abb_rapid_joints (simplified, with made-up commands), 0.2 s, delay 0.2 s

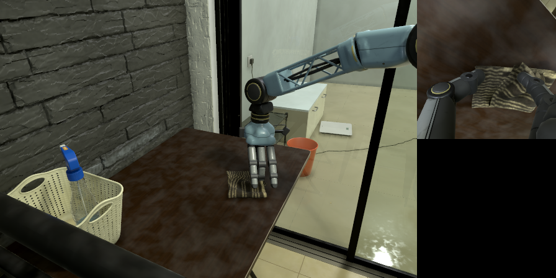R joints 22 84 10 33 -7 64 -139, 948 -281 751, 2 7 -100, -53 85 5, 57, tips 0 -14 175, 30 125 157, 0 66 178, -30 125 157. Torso joints 547. Camera 632 565 1299, 46 -78 -43, -87 -49 -5
MoveAbsJ [21.6,84.3,10.5,32.6,-7.1,63.6,-139.4], v10, fine, tool0;
g_MoveTo 57.4;
Set_thumb [0.0,-14.5,175.5];
Set_index [30.3,124.7,156.7];
Set_middle [0.0,66.2,177.9];
Set_ring [-30.3,124.9,156.8];
Set_torso [546.6];

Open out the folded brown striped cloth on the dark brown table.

MoveAbsJ [21.6,78.5,9.9,41.3,-6.5,60.9,-134.6], v200, fine, tool0;
g_MoveTo 44.1;
Set_thumb [0.0,-15.7,176.1];
Set_index [30.3,125.1,157.3];
Set_middle [0.0,50.7,177.9];
Set_ring [-30.3,125.1,157.1];
